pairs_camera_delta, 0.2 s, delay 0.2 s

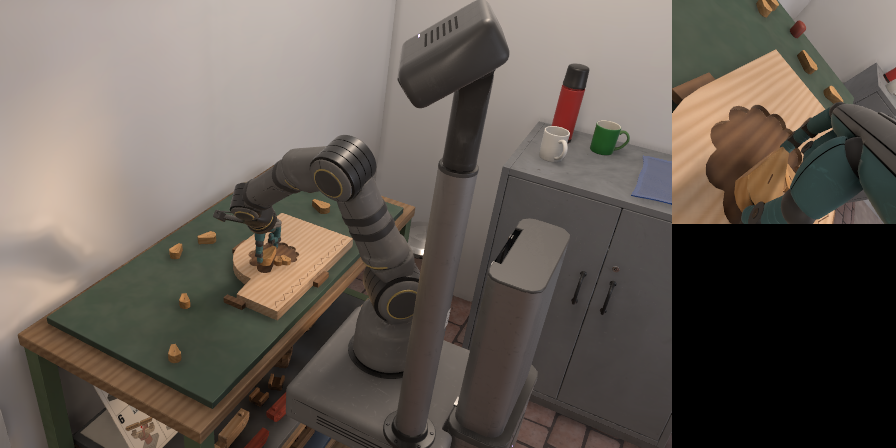R -154 62 1519, -7 85 53, 44 -45 78, 39, tips 13 3 104, 12 70 105, 6 38 54. Base. Camera 948, 7 -84 -53

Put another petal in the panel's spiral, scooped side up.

position x=+0 y=+12 z=+8 grip=-15 thumb thumb_x=+0 thumb_y=+7 thumb_z=+0 index index_x=+1 index_y=-8 index_z=+0 middle middle_x=+0 middle_y=+0 middle_z=+0 | base forward=+0 left=+0 turn_left=+0.0
